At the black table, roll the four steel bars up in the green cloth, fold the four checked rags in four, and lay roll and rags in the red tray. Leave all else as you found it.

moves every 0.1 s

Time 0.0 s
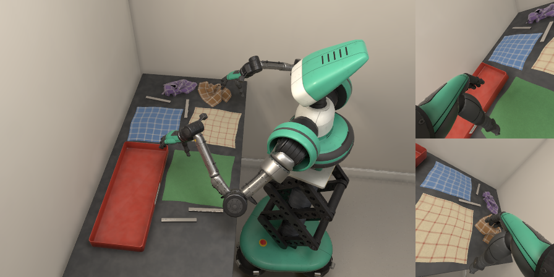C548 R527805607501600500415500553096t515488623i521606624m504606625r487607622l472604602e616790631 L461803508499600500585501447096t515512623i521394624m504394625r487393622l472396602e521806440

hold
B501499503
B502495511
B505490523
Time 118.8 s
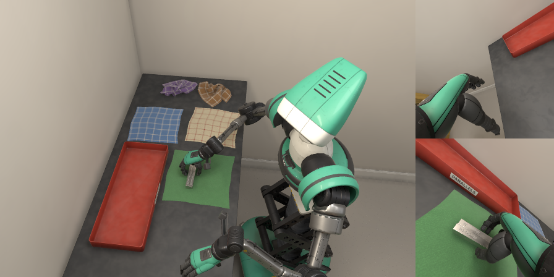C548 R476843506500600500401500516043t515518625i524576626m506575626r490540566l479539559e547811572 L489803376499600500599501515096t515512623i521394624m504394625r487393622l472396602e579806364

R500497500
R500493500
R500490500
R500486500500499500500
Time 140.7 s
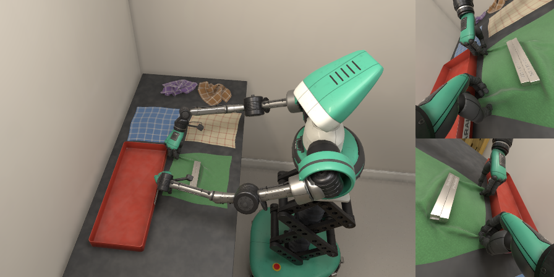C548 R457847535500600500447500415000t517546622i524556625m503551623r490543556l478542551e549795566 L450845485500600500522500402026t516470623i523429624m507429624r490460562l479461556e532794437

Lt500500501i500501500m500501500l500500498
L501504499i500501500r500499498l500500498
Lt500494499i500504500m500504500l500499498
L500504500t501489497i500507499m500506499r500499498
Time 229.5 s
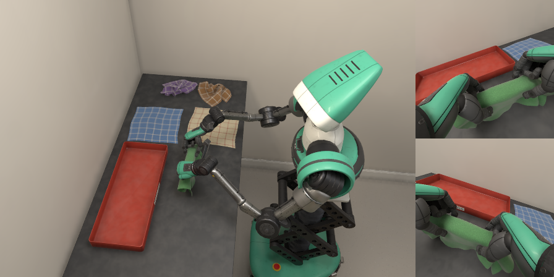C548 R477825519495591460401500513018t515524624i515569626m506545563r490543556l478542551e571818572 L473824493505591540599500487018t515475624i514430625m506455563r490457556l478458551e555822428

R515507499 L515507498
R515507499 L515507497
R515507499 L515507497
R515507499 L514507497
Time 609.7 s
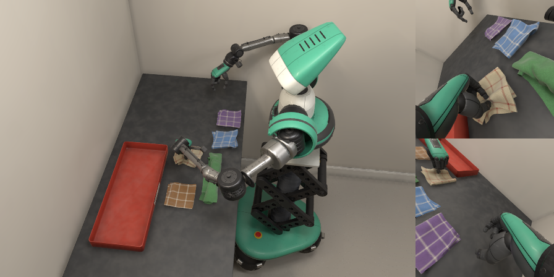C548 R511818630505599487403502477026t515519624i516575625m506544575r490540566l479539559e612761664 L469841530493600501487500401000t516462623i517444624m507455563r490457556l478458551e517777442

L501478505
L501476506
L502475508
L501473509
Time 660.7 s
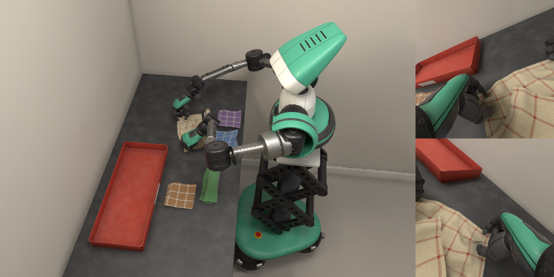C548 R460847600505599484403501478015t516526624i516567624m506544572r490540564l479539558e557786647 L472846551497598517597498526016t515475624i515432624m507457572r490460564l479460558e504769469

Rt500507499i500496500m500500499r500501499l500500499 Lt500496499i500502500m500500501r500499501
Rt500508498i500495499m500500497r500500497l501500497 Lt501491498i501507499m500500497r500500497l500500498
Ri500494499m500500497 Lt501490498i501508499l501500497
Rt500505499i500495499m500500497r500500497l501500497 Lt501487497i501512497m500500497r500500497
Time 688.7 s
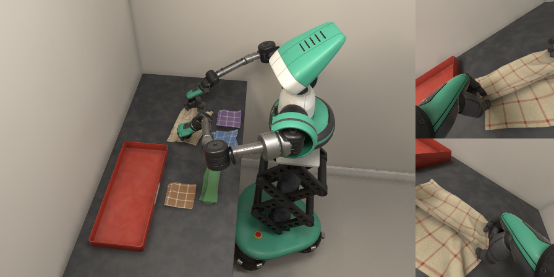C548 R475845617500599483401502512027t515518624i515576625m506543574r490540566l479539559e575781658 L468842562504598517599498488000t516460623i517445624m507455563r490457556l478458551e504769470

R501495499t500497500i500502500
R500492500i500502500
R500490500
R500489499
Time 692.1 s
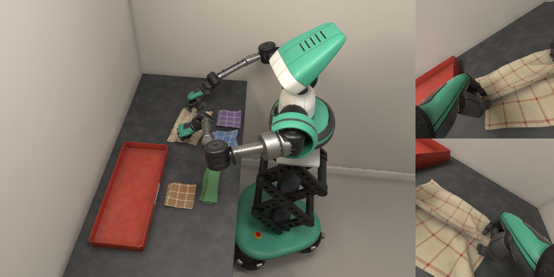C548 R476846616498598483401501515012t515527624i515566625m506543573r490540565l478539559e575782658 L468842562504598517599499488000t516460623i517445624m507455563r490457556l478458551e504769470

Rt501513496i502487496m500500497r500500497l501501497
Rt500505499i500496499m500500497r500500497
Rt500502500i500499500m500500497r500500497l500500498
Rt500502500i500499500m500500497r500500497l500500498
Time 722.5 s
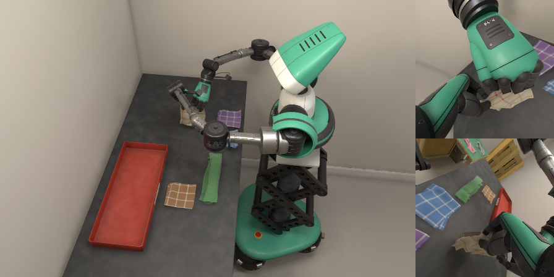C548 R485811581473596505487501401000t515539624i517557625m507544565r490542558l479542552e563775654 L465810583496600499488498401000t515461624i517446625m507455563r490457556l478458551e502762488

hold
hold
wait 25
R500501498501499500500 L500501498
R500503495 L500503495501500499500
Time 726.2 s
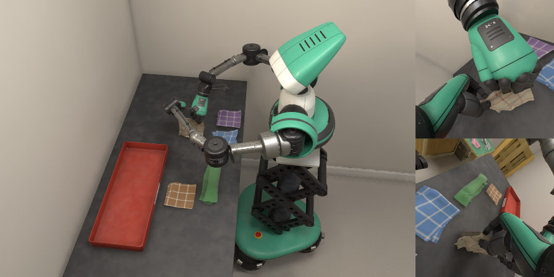C548 R483819567478597513488510401000t515539624i517557625m507544565r490542558l479542552e552776646 L463818568501600506488506401000t515461624i517446625m507455563r490457556l478458551e503769474

R498508476503500500500t500505499i500495499 L497509476503500500500e504506478
R498508476503500500500 L498510477503500499500e505505479
R497510478503500500500r500500499 L498511477503500499500
R498512478503500500500t501506498i501494498 L498511478503501499500
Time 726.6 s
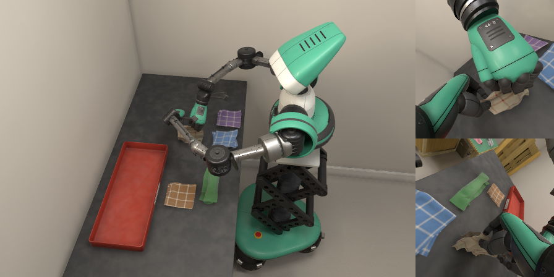C548 R482823557478596517488514402000t515539624i516556625m507544565r490542558l479542552e545777639 L462822559501599511488511401000t515461624i517445625m507455563r490457556l478458551e505772465

R498514479503500500500 L497513478503500500500
R498515480503500500500 L497515480503500500500
R498516481503500500500 L498517481503500499500
R498517482503500500500 L498517482503500499500
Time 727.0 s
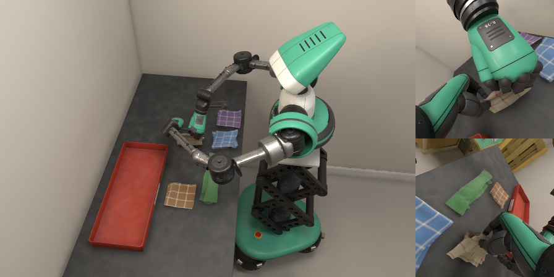C548 R481830550479595521488519403000t515539624i516556625m507544565r490542557l479542552e540779632 L461828551502599515488515402000t515461624i517445625m507455563r490457556l478458551e508776459

R498517483503500500500e490502484 L498518482503500499500
R498516483503500500500 L498517483503500500500
R499516483 L498517482503500500500
R499516482502500500500 L498516482503500500500
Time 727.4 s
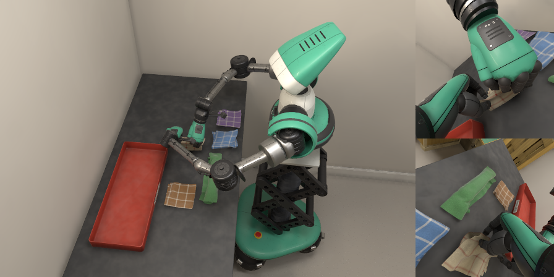C548 R481836543479595524488522403000t515539624i516556625m507544565r490542557l479542552e536781625 L460835545502598519488519403000t515461624i517445625m507455563r490457556l478458551e510780454

R498516482503500500500 L498516482503500499500
R498515483503500500500 L499515483e506505492
R498513483503500500500t501507498i501493498 L498513483502500499500e505504493
R499510484502500500500t501506498i501495498 L498511483503500500500e505504492
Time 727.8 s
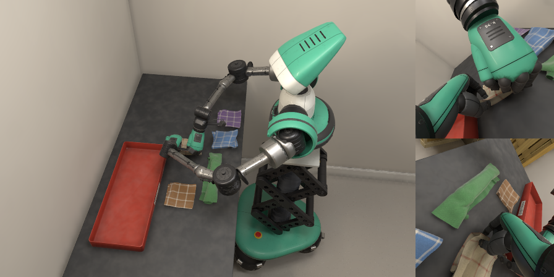C548 R480842536480594529488527404000t515539624i516556625m507544565r490542557l479542552e533783617 L459841538503597522488523403000t515461624i517445625m507455563r490457556l478458551e513783451

R499508485502500500500 L499508485503500500500
R499506487502500501500 L499506487502500500500
R499503490 L499503491
R499502494501500500500 L499502494501500500500
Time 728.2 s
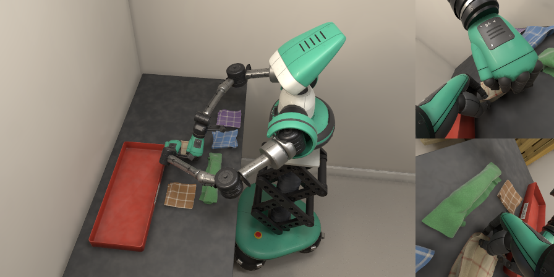C548 R479844531479593531488529405000t515540624i516556625m507544565r490542557l479542552e532784612 L459843533503597525488525404000t515461624i517445625m507455563r490457556l478458551e515785448

R499501498
R500500499
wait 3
Rt501507498i501493498m500500501r500500501l500499501 Lt502483494i503516494
R500499499499500500500t501510497i501491497 L500500499499500500500t503479491i504520491m500500501
R500499499498500501500t501507498i501493498m500500502r500499502l501500501 L500500499498500500500t502484494i502515494m500500502r500500502l500501501
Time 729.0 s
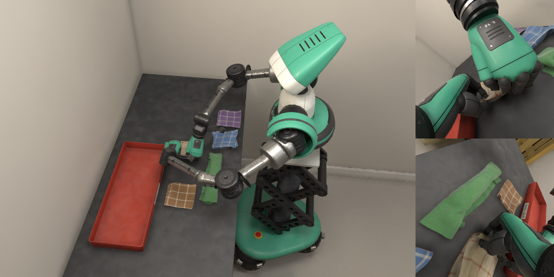C548 R479844531480593531488529405000t515540624i516556625m507544565r490542558l478541553e531784611 L458843533503597525488525404000t515461624i517446625m507455563r490457556l478458551e515785448

R500500499497500501500t501499500i500499500m500499505r500498503l500500503 L500500498497500500500t500496498i500504498m500501506r500501504l501502505
R500500499497500500500t500494500i499504500r500497504l500499503 L500499499497500500500t500505500i499495500m500500507r500502508
R500500499496500500500i499503500r500498504 L500499498496500500500i499495501m500500505l500501503
R500499498496500500500t500492500i499507500m499500502r500500502l500500502 L500499498496500501500t500508501i499491501r500501504l500500502
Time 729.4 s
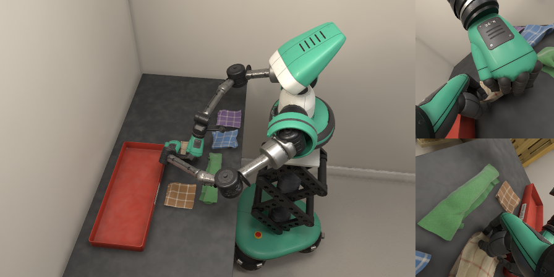C548 R479844530479594527488525404001t515535624i516559625m507543570r490539563l478540556e532785612 L458843532503598521488521403001t515465624i516442625m507456570r490459564l478460556e514784448

R500500498496500501500t500496500i499504500m499500502r500500502l500500502 L500499498496500501500t500505501i499495501m499500502r500500502l500500502
R500499498496500501500t500495500i499505500m500500502 L500500498496500501500t500506500i499495500m499500502
R500500498495500501500m500500502r500500502l500500502 L500499498495500500500t500502500i500499500m500500502r500500501l500500502
R500499497493499501500t501495500i500505500m500500502r500501502l501499502 L500499497493500501500t500505500i500495500m500500502
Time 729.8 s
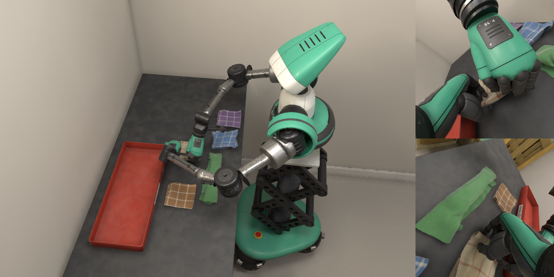C548 R479844529478595522488520403009t515530624i515563625m506543573r490539565l478540558e533786614 L458843531502599516488516402010t515471624i515436626m506456572r490459565l478460558e514782448

R500499496492500501500 L500499496492500501500t500501500i500498500l501500501
R500499494491500501500t500495500i500505500 L500499495491500501500t500505500i499495500m500501501
R500498492492500501500 L499497493492500501500t501501500i500499500l501501501
R499497491493500501500t500496500i500504500 L499496491493500501500t500505500i500495500
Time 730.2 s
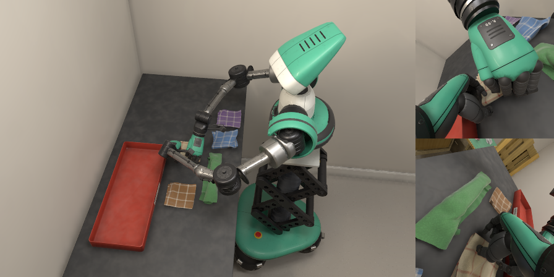C548 R479844526477597510488507401017t515524624i515569625m506543574r490540566l479539560e535789616 L458843528500600504488504401016t515475624i515432626m506456574r490459566l479461559e513779449

R499494489495500500500t500497500i500503500 L499494488495500501500t500501500i500498500
R499490488496500500500 L499490488t500504500i500496500
R499485489t500498500i500502500e496492495 L499484490498500500500t500502500i500499500
R499479492 L499478493t500503500i500497500
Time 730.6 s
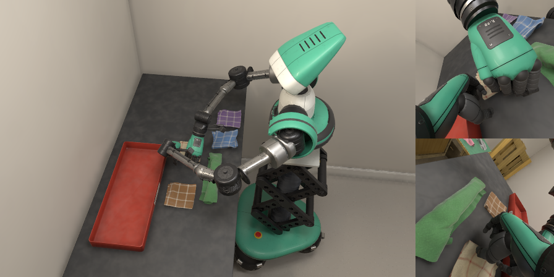C548 R478841522477597505488502401022t515521624i515572625m506543574r490540566l479539560e534789614 L457839524500600499488499401020t515478624i515428626m506457574r490460566l479461560e513777447

R499474494t500498500i500502500 L499475494
R500474495 L499474494t500502500
R499475495 L499475495e501488495
R500481496 L500481496
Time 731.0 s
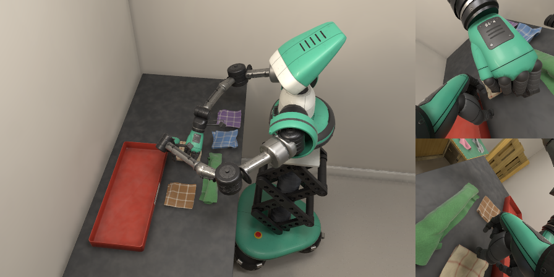C548 R478831520476597505488502401024t515520624i515574625m506543574r490540566l479539560e532784613 L457829521500600498488498401023t515480624i515426626m506457574r490460566l479461560e514773445

R500487497 L500487497
R501493498 L500493499
hold
hold
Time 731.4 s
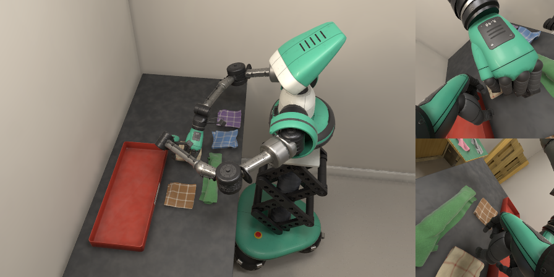C548 R478827519476597505488502401025t515519624i515574625m506543574r490540566l479539560e532783613 L457826521500600498488498401024t515480624i515426626m506457574r490460566l479461560e514771444

hold
R500500500 B499503503
B495511513
B491522525
B487531535
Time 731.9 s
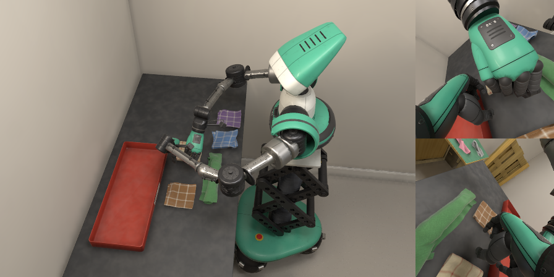C548 R479827512476597503491501400025t515519624i515574625m506543574r490540566l479539560e530783606 L458826513500600497491497400024t515480624i515426626m506457574r490460566l479461560e518771437

B485535538
B485533537
B489526529
B494515517
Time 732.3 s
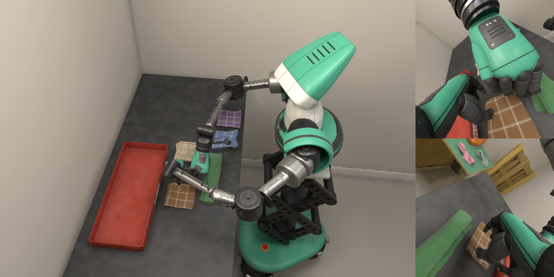C548 R485827486476597502500502400025t515519624i515574625m506543574r490540566l479539560e526783586 L464826486500600499500499400024t515480624i515426626m506457574r490460566l479461560e531771417

hold
hold
hold
hold
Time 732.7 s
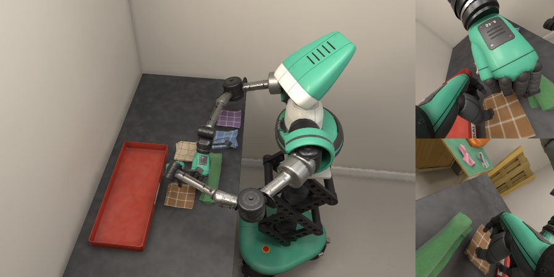C548 R485827484476597501502502400025t515519624i515574625m506543574r490540566l479539560e526783584 L465826483500600498502498400024t515480624i515426626m506457574r490460566l479461560e532771415

hold
hold
hold
hold
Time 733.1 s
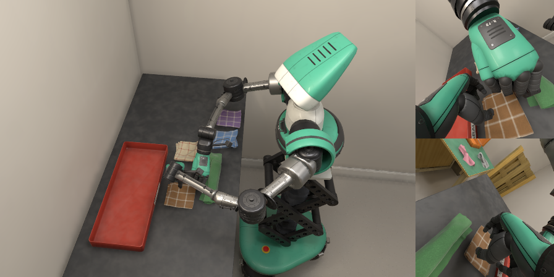C548 R486827483476597501502502400025t515519624i515574625m506543574r490540566l479539560e526783584 L465826482500600498502498400024t515480624i515426626m506457574r490460566l479461560e532771414

hold
hold
R501499502499502499500 L501499499501499500500
R502499506498504499500t500499500i499501500 L502499499501497500500t501501500i500499500
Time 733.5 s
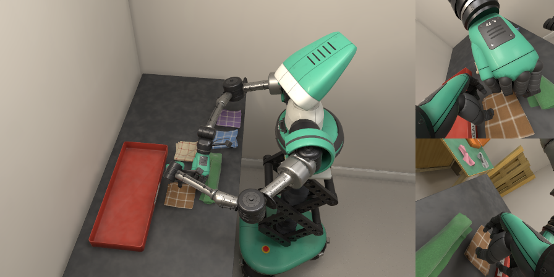C548 R486827483476597501501501400025t515519624i515574625m506543574r490540566l479539560e526783584 L465826482500600499502499400024t515480624i515426626m506457574r490460566l479461560e532771414

R504498512497508497500 L503498499502493499500
R505497517496511496500t500498500i500502500 L505497499503491499500t500502500i500498500
R506496521494515495500 L506496497504488498500
R507496523493517494500t500498500 L507496497504487498500t500502500i500498500
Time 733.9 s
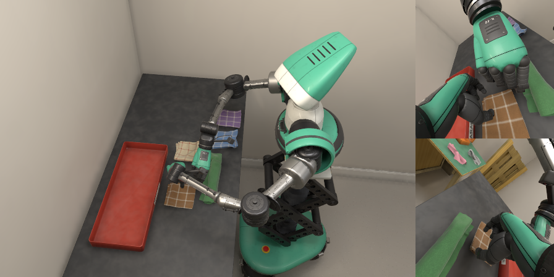C548 R488826489481598499487496401027t515518624i515576625m506543574r490540566l479539560e528785592 L467825482502600502514502401026t515482624i515424626m506457574r490460566l479461560e536771411

R508496524493517493500 L507496497504486498500
R508496524493517493500t501498500i500501500 L508496497505486498500t500502500i500498500
R507496524493517494500 L508496497505486498500
R507496524494517494500t500498500i500502500 L508496497505486498500t500502500i500498500
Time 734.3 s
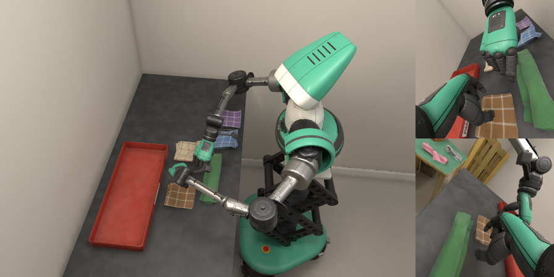C548 R491825499488599492463488408029t515516624i515577625m506543574r490540566l479539560e534787603 L470823481503600509533508406029t515484624i515422626m506457574r490460566l479461560e542771405

R508496524494517494500 L507496497504487498500
R508496525493518493500t500498500i500502500e517502525 L507497497504487498500t500502500i500498500
R508497525493518493500 L507497497505486499500
R507497524493517494500t500498500i500502500 L508497497505486498500t500502500
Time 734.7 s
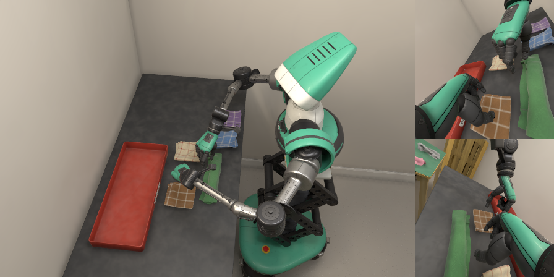C548 R494823508494599485440485421032t515514624i515579625m506543574r490540566l479539560e541789614 L472822480503599516550512414032t515486624i515420626m506457574r490460566l479461560e548770401

R507498520494517494500 L510497498504486498500i500499500
R507499517494517494500t500498500i500502500 L511498499504486497500t500502500i500498500
R507501513494518494500 L513501501504485496500
R506503509495518495500t500498500i500502500 L515503503504484495500t500502500i500498500
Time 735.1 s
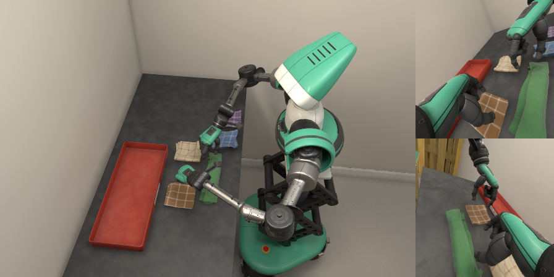C548 R497823515498597477422484439035t515512624i515581625m506543574r490540566l479539560e548791620 L477822480503597522567514427035t515487624i515419626m506457574r490460566l479461560e554769397

R506504506495518495500 L517505504504484495500
R506504505495518495500t500498500i500502500 L517504504504484495500t500502500i500498500
R506505505495518494500 L518505504504484494500
R506505504495518495500t500498500i500502500 L518504505504484494500t500502500i500498500
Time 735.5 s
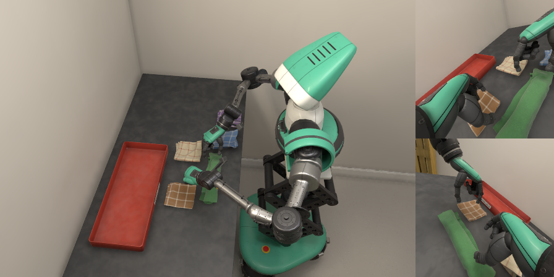C548 R499825517498596471408486462038t515510624i515583625m506543574r490540566l479539560e551796621 L483823481505596528582513444038t515489624i515417626m506457574r490460566l479461560e559768394

R506505504495518495500e504508498 L518505504504484494500
R506505504495518495500 L517505505504484495500t500502500
R506507503496517495500i500501500 L518507505504485495500
R505508501496516495500t500499500 L518508507503485495500i500499500
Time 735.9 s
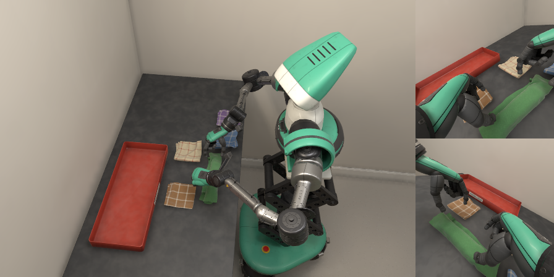C548 R501826519497594465402490484040t515509624i515584625m506543574r490540566l479539560e553799620 L489825483505594534592509462040t515491624i515415626m506457574r490460566l479461560e564768393

R504512498496515495500i500501500 L518511507503486494500t500501500
R503514495496513495500t500499500 L518513509503488495500i500499500
R503515492497511496500 L517515509502490495500
R502514492498509497500 L515514509501491496500e494502502
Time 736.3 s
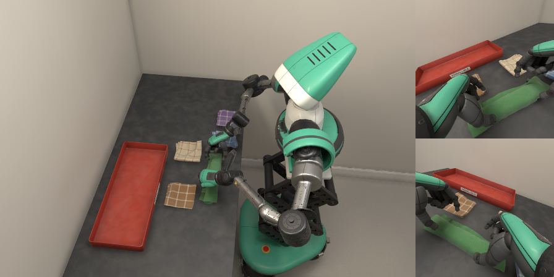C548 R503832517495592460400497506042t515508624i515585625m506543574r490540566l479539560e554805616 L497831487505592539598503481041t515492624i515415626m506457574r490460566l479461560e564770393

R501511494499506498500 L511511507501493497500
R501507496499504498500 L506507504501496498500
L504504502
L501501501500499500500
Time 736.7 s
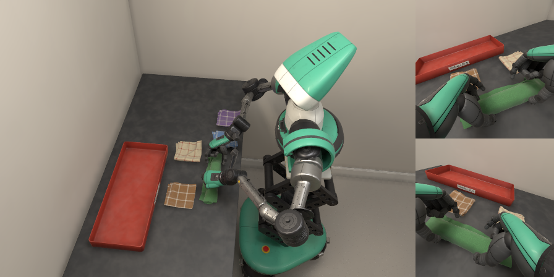C548 R503835515495591459401500512042t515508624i515585625m506543574r490540566l479539560e554808613 L501834489505591541599500487042t515492624i515414626m506457574r490460566l479461560e563770393

R500500500
hold
hold
R501502500 L500502500
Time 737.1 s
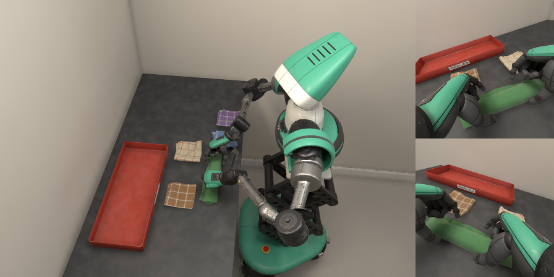C548 R503835515495591459401500512042t515508624i515585625m506543574r490540566l479539560e554808613 L501834489505591540599500488042t515492624i515414626m506457574r490460566l479461560e563770393

R501505500 L500504500
R500509500 L501509500
R500512500 L501513500
R500515500e503501501 L501516500
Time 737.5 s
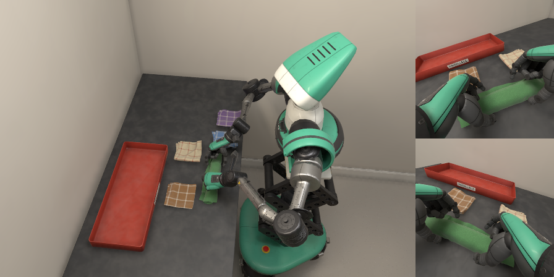C548 R504839515495591459401500512042t515508624i515585625m506543574r490540566l479539560e555809613 L501838489505591540599500488042t515492624i515414626m506457574r490460566l479461560e562771394

R501517500 L500516500
R500516501 L501516499
R501515500 L501515500
R500511500 L501512500
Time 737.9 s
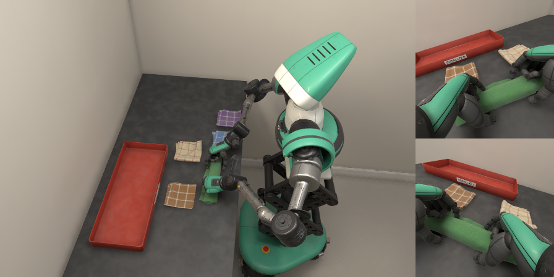C548 R504846515495591459401500512042t515508624i515585625m506543574r490540566l479539560e557810613 L501844489505591541599500488042t515492624i515414626m506457574r490460566l479461560e561773394

R501507500 L500507500
R500503500 L500503500
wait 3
Rt500502500i500499500 Lt500498500i500502500
Ri500498500 Lt500495500i500504500l500500499
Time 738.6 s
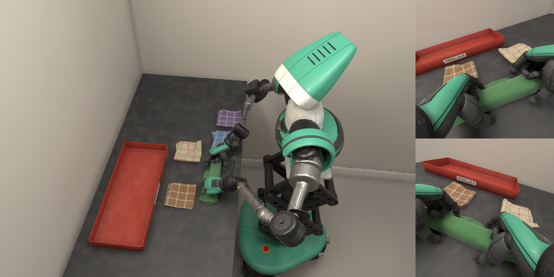C548 R504847515495591459401500512042t515508624i515585625m506543574r490540566l479539560e558810613 L501846489505591540599500488041t515492624i515415626m506457574r490460566l479461560e560774395

Rt500503501 Lt501488499i501511499m500500497r500500497l500500498
Lt501480498i501518498l501500497
Rt500504500i500497500 Lt500501500i500499500m500500499r501500500l501500499
Rt500507500i500492500m500500499r500500499l500500499 Li499492501m500500503r500500502l500500502
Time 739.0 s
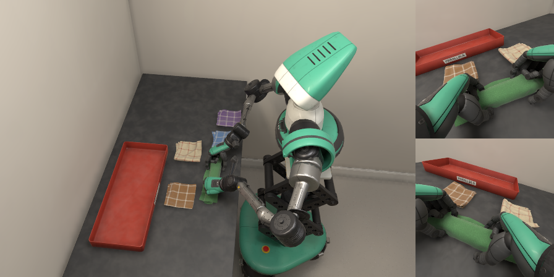C548 R504847515495591459401500512039t515509625i515583625m506543574r490540566l479539560e558810613 L501846489505591540599500488021t516478624i516427625m506457572r490460564l479461557e560774395

Rt500516499i501484499m500500497r500500497l500500498 Li499490501m500500503l500500502
Rt499501500i500501500m500500499r500500499l500500499 Lt499505500i500497500
Rm500500501r500500501l500500501 Lt499503500
Rt498493500i499509501m500500502 Lt500501500
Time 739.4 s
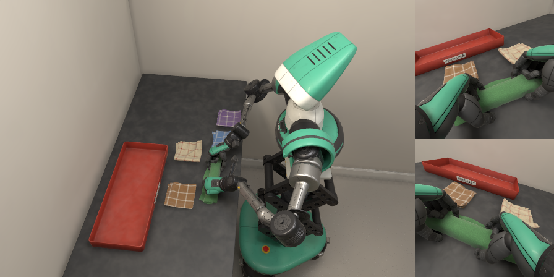C548 R504847515495591459401500512028t516517624i515576625m506543573r491540565l479539558e558810613 L501846489505591541599500488035t515488624i515418626m506457574r490460566l479461559e560774395

Rt498494500i500503500
Rt498495500 Lt500499500
Rt499501500i500499500
Rt500507500i500494500m500500499r500500499l500500499 Lt500493500i500507500m500500499
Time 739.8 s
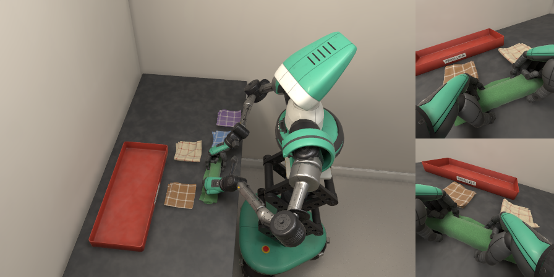C548 R504847515495591459401500512035t515512624i515581625m506543574r491540566l479539560e558810613 L501846489505591540599500488035t515488624i515419626m506457574r490460566l479461559e560774395

Rt500513499i501488499m500500497r500500497l500500498 Lt501485498i501514498m500500497r500500497l500500498
Rt500518497i501485498l501500497 Lt501479497i502520497l501500497
Rt500517497i501486498m500500497r500500497 Lt499502500i499498500m500500499r500500499l501500499
Rt500509499i501492499m500500497r500500497l501501497 Li499493501m500500502r500500502l500500502
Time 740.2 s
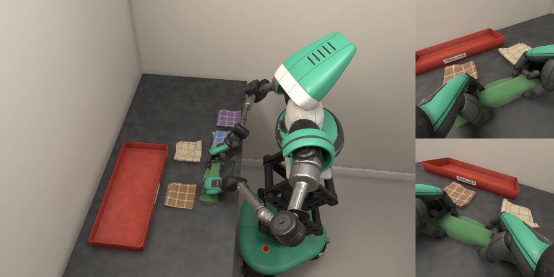C548 R504847515495591459401500512018t516525623i515571625m506543570r491540562l479539556e558810613 L501846489505591541599500488021t515478624i515427625m506457572r490460564l479461557e560774395

Rt499503500i500496500m500500497 Lt499508501i499492501l500500502
Ri500497500m500500497r499500497l500500498 Lt500503501i500497500r500500502
Rt499502500i500497500l500500498 Lt500499500i500501500
Rt499500500i500499500m500500501r500500501l500500501 Lt501491499i501509499m500500499r500500499
